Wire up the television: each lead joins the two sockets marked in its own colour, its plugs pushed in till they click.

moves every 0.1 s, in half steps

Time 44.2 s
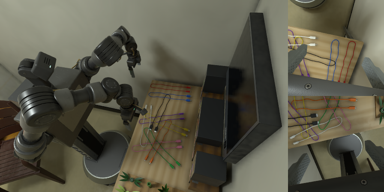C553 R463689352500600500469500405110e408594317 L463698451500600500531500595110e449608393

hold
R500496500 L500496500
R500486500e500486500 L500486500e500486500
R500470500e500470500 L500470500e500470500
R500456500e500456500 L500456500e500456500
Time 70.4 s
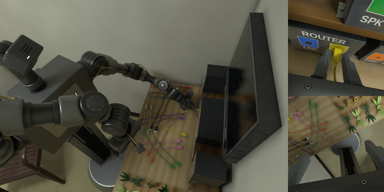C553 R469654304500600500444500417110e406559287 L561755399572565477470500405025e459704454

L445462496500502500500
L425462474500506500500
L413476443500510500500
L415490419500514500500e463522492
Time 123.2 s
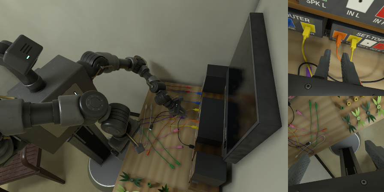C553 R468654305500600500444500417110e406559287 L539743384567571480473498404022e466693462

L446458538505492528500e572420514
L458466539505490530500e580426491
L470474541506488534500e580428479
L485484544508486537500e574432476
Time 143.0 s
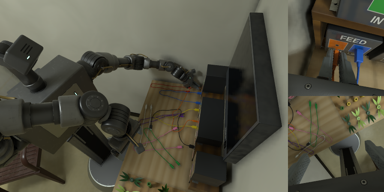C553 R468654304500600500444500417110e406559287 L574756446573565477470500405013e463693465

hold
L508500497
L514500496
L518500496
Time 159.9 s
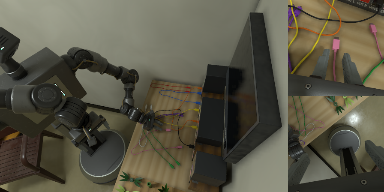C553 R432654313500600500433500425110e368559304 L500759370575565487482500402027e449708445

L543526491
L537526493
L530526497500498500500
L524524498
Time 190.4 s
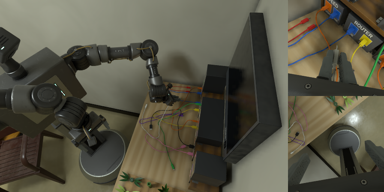C553 R432654314500600500433500425110e368559304 L532737410572565524532500405013e489649440

L501480388500540500500
L498494383500542500500
L496498386500544500500
L494500384500544500500e510482475
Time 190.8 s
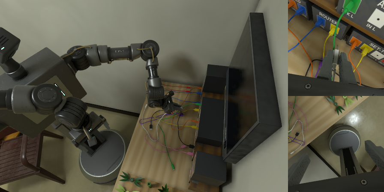C553 R433654313500600500433500425110e368559304 L532735389576565505506501400013e490647435

L496506384498544500500e508480465
L500516385498542500500e508492465
L512546400498536500500e500524467
L523574420498528500500e495550462
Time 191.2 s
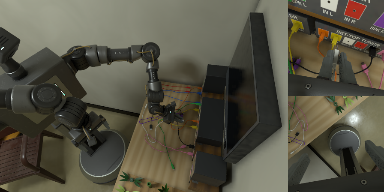C553 R432654313500600500433500425110e368559304 L532738367575565485480500402013e491647428

L537588443500520498500e491562455
L547580457500512498500
L550562471
L546542478498502500500
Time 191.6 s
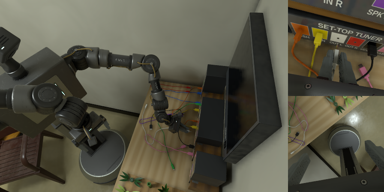C553 R433654314500600500433500425110e368559304 L540753358573564478470500404013e489658418

L530522488
hold
hold
hold
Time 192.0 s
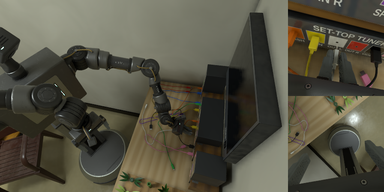C553 R433654313500600500433500425110e368559304 L544756356573564477470500405013e488660415

hold
L510500498
L519500495
L525500494
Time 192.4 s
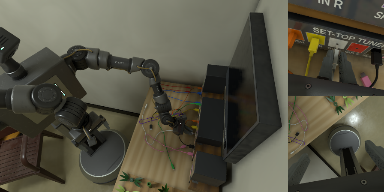C553 R432654313500600500433500425110e368559304 L546756356573564477470500405013e488661415

L523500494
L517498496
hold
L510498498500500498500
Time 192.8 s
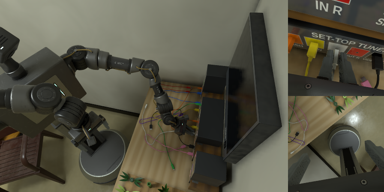C553 R432654314500600500433500425110e368559304 L548756356572565477470500405013e488661414

hold
hold
L517498496
L525498494
L531498490
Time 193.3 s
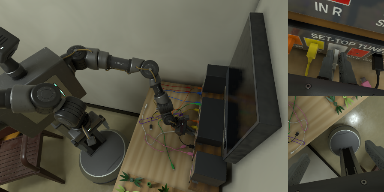C553 R432654314500600500433500425110e368559304 L548756356572566477470500405013e488661413

L532498490
hold
hold
L516498496
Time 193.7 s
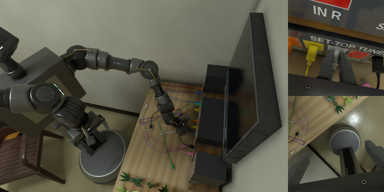C553 R432654314500600500433500425110e368559304 L549756355571566477470500405013e488661412

L506498499
L502498500
L498498500
hold
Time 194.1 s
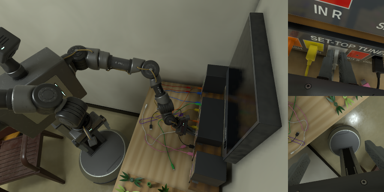C553 R433654313500600500433500425110e368559304 L549756355572565477470500405013e488661413

hold
L498498499
hold
hold
L498498500500500500518
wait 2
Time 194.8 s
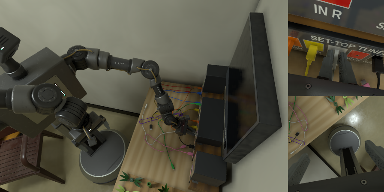C553 R433654313500600500433500425110e368559304 L549756355573565477470500405013e488661413

hold
hold
hold
hold
hold
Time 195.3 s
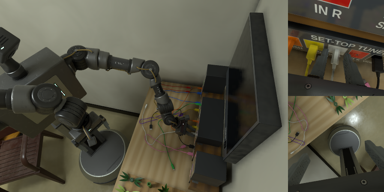C553 R432654313500600500433500425110e368559304 L549756355573565477470500405031e488661413

hold
hold
L488490503
L469474508
L446462499500494498500
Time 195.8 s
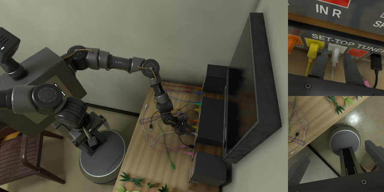C553 R433654313500600500433500425110e368559304 L547754356573565477470500405031e489659416

L427462479500484500500e504486491
L416472451500474500500e493518454
L417484424500468500500e478550419
L418498413502462500500
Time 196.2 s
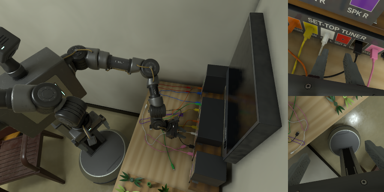C553 R432654314500600500433500425110e368559304 L532749349575564487484499401031e488661410

L422506410502460500500
L433524428500466500500
L463542458500478500500
L487544483
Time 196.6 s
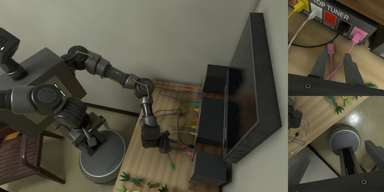C553 R432654313500600500433500425110e368559304 L520752335576564504506500400031e477676390

L499526496
hold
hold
hold
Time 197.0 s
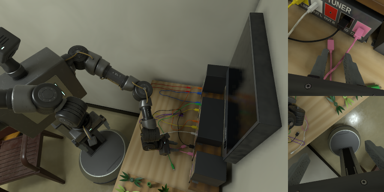C553 R433654314500600500433500425110e368559304 L520756334576564505507500400031e476677388

hold
hold
Le498508507
L500500500e494526526
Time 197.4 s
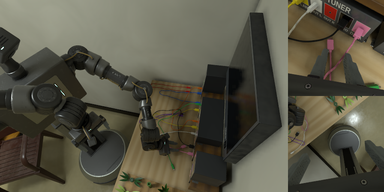C553 R432654313500600500433500425110e368559304 L520756334576564505507500400031e476677388

Le490542542
Le487546547
Le486542545
Le484538541
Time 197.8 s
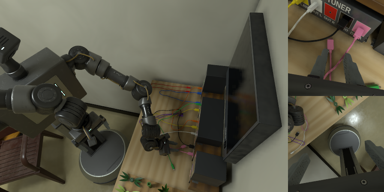C553 R432654314500600500433500425110e368560304 L520756334576565505507500400031e474685396

Le484534535
Le483532529
Le484530525
Le482528519
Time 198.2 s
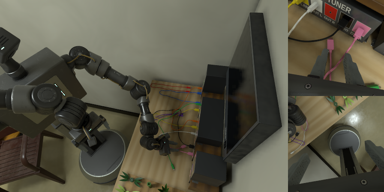C553 R432654313500600500433500425110e368559304 L520756334576565505507500400031e470692402

Le481526513
Le479524507
Le478524501
Le477526498
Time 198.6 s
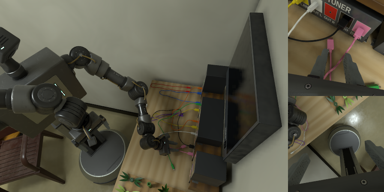C553 R432654314500600500433500425110e368559304 L520756334576565505507500400031e466697404

Le473526492
Le472526486
Le468526481
Le464528478
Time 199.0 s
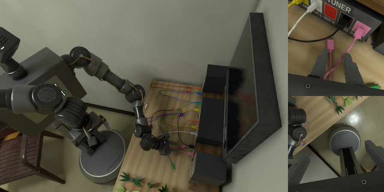C553 R433654314500600500433500425110e368559304 L520756334576565505507500400031e460702403

Le465526476
hold
hold
hold
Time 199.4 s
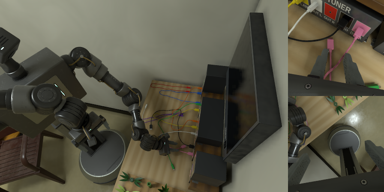C553 R432654313500600500433500425110e368559304 L520756334576565505507500400031e456706400

L502500500500500500469
hold
L500498500
hold
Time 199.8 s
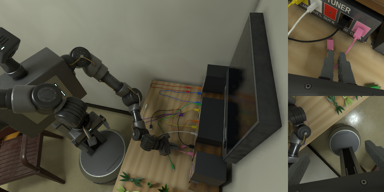C553 R433654313500600500433500425110e368559304 L520756334576565505507500400003e456706400

hold
hold
hold
hold
L520514505500496500500
